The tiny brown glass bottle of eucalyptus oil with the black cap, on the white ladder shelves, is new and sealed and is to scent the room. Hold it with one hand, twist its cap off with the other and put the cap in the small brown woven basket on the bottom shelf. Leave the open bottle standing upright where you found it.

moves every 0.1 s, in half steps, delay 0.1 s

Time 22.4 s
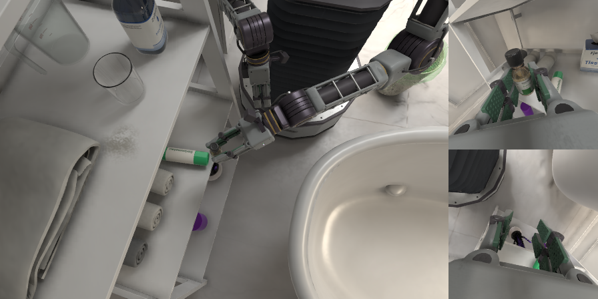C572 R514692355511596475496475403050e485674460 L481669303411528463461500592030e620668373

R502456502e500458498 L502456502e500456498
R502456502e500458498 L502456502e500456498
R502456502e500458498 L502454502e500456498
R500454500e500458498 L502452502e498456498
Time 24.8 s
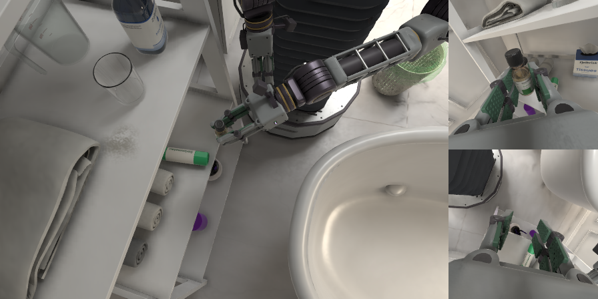C572 R514662356511596473488474404050e487645463 L488651310411530464464505593030e629641377

R504482514500516494500 L560562570492516492500
R506484514500518494500 L560558572490520492500e586476484
R506486514500518494500 L560554576490522492500e586466472
R506488514500520494500 L560548580490524492500
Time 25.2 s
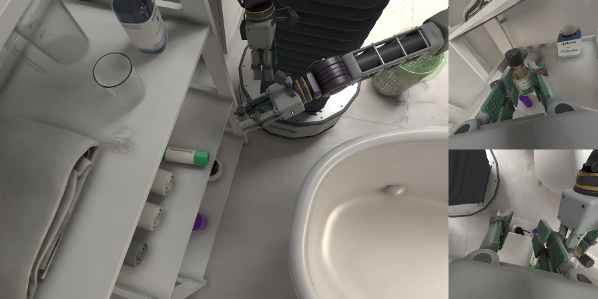C572 R514659359512595471475475407050e491645466 L501665325410533472475514596030e647640380

R506490514502520494500 L556542586488526492500
R506492514502520494500 L552534588488528494500
R506494514502520496500 L548526586490528494500
R506496512502518496500 L538518574492524494500
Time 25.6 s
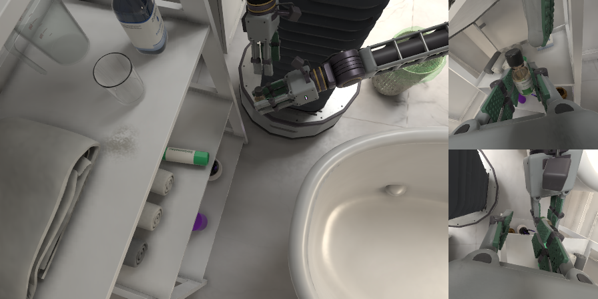C572 R516657362512595470460477411050e496645469 L514675343408536485494523597030e662632375

R506498510502514496500 L528510560492518496500
R504498508500508498500 L518504542494512496500
R502496506500504498500 L510500526498508498500
hold
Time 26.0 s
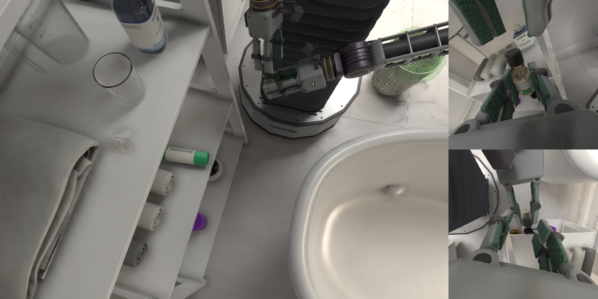C572 R517657364511595470451479416050e500645472 L521679356408539495507529596030e669626371

R500498502500502500500 L500496504500502500500
hold
L500496502
R502498500500500500496
